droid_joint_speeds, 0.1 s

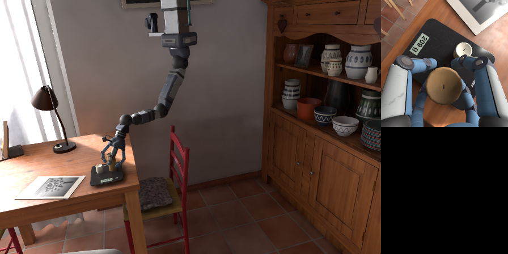R joints -86 32 71 -1 -67 136, 39 617 66, 3 57 -82, 67 -62 -41, 52, tips 0 -30 144, 28 -1 143, 5 37 145, -38 -6 145. Torso joints 412. Base. Camera -1176 1401 788, 58 -73 -37, -79 -61 -6

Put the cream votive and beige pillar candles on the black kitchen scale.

[0.00, 0.00, 0.00, 0.00, 0.00, 0.00, 0.47, 0.000, -0.037, 0.003, 0.038, 0.001, 0.008, -0.007, 0.018, 0.004, -0.013, 0.003, 0.004, 0.000, 0.000, 0.000, 0.00]
